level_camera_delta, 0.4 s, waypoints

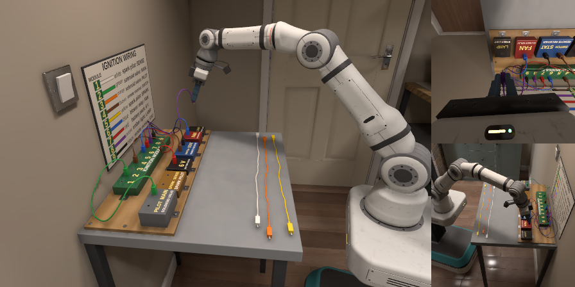R -95 325 1040, -35 94 7, -7 5 -100, 11. Base. Camera 1350, -2 46 89, 100 4 0

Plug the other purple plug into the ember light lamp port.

R484572507498507528490 B500500500
